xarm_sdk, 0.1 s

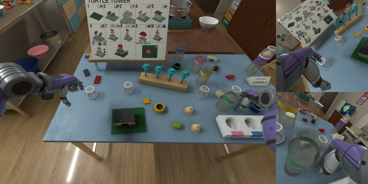R 485 -506 785, 0 0 -100, 84 -54 0, 15, tips 15 26 124, 15 69 125, 6 43 74, -10 40 66. L 472 269 888, 0 0 -100, -94 34 -1, 50, tips 15 -2 124, 15 -91 125, 6 -44 74, -10 -40 66. Base. Head 0 52. Camera 159 0 1313, 61 0 -79, 0 -100 0
right.set_servo_cartesian([485.2, -506.1, 785.1, 180.0, -0.2, 57.1])
right.set_gripper_position(136)
right.move_thumb(15.1, 25.6, 124.5)
right.move_index(15.2, 68.6, 125.3)
right.move_middle(6.3, 43.3, 73.8)
right.move_ring(-9.9, 40.1, 65.5)
left.set_servo_cartesian([472.2, 269.1, 887.9, -179.7, 0.0, -109.6])
left.set_gripper_position(445)
left.move_thumb(15.0, -2.1, 124.0)
left.move_index(15.1, -91.0, 125.5)
left.move_middle(6.2, -43.7, 74.0)
left.move_ring(-10.0, -40.4, 65.7)
base.move(0.0, 0.0, 0.0)
head.move(0.0, 52.1)

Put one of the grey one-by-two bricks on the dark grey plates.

right.set_servo_cartesian([483.2, -509.2, 798.1, 179.9, -0.2, 57.1])
right.set_gripper_position(3)
right.move_thumb(17.1, 43.6, 119.5)
right.move_index(18.2, 50.6, 120.3)
right.move_middle(6.3, 43.3, 71.1)
right.move_ring(-9.9, 40.1, 62.8)
left.set_gripper_position(443)
left.move_thumb(15.0, -1.9, 124.0)
left.move_index(15.1, -91.8, 125.4)
left.move_middle(6.2, -43.7, 74.1)
left.move_ring(-10.0, -40.8, 65.6)
base.move(0.1, 0.1, 0.0)
head.move(-0.1, 51.9)
